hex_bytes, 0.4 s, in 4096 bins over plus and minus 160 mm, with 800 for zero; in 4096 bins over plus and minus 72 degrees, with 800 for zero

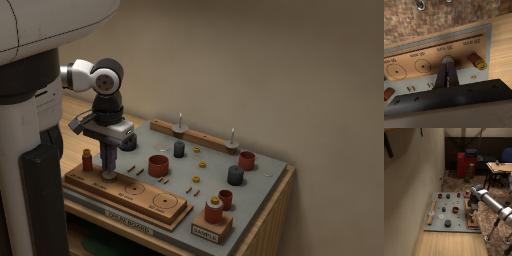R -160 561 868, 0 100 0, -88 0 47, 5. Base. Camera 1455, 3 46 89, 100 -7 0

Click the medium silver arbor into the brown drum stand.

7FE7FE862800800800FFF800800800
